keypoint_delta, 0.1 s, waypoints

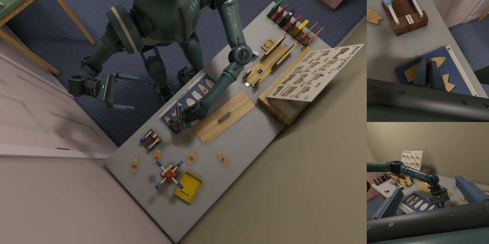R -198 758 258, 99 11 -9, -9 -7 -99, 110. L -68 1059 202, -63 77 -9, -14 0 99, 10. Base. Camera 1827, -1 98 19, 100 1 0

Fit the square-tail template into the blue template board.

L500504500502500490499500509 B500501500
